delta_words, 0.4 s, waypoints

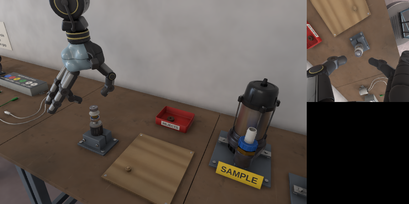R -189 315 580, 5 100 5, -85 7 -53, 61, tips 0 -43 168, 30 122 159, 0 41 168, -30 121 160. Camera 1274, 1 50 87, 100 -3 0

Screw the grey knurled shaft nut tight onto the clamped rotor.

R right 1 up 39 away 2 tipaway 5 ccw 23 tipright 9 open 10t500495507i500503497m500505509r500503497
